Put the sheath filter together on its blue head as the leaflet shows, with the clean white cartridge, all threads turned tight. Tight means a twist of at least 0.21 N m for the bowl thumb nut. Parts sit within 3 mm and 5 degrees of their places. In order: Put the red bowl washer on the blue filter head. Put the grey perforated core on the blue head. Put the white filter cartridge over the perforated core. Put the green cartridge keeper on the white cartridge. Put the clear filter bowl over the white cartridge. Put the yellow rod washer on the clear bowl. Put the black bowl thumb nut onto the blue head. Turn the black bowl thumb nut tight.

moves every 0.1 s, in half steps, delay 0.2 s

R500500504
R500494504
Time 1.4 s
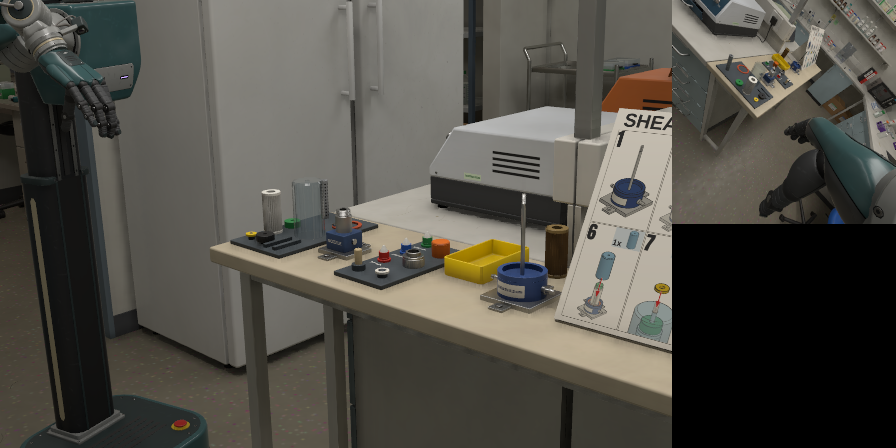C515 R389561640500600501585501447096t515488623i521606624m504606625r487607622l472604602e290491664

R500482502e498484500
R502466502e500466500
R502452504e498458502
R500446504e496458504
R500448502e496456502
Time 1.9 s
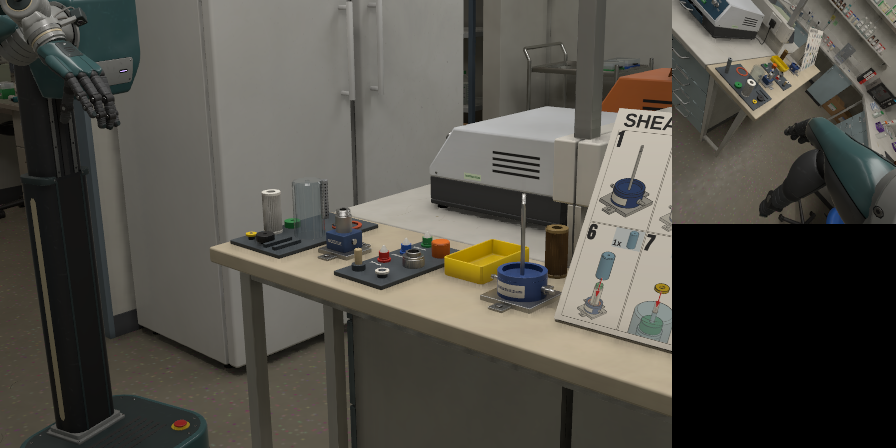C515 R389556640500600501585501447096t515488623i521606624m504606625r487607622l472604602e290487664

R500454502e500456500
R500456504e500456500
R500456504e498456502
R502458504e500458500
R502466504e500462498
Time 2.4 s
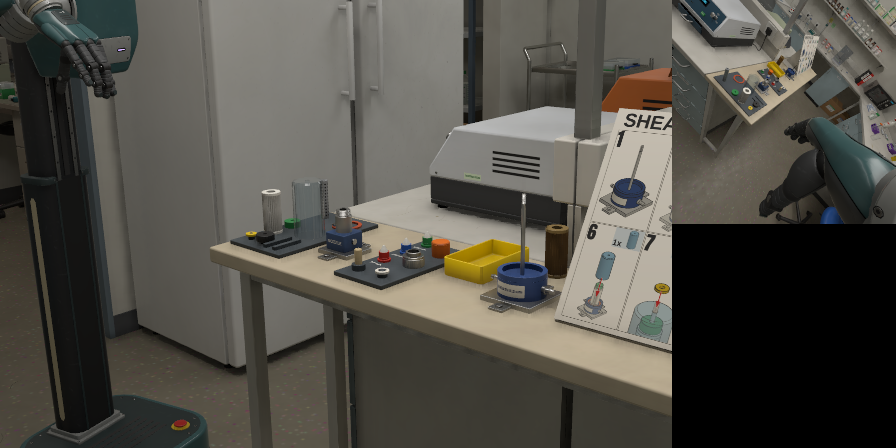C515 R389543640500600501585501447096t515488623i521606624m504606625r487607622l472604602e289475665

R500482502e500474496
hold
hold
R502498504
hold
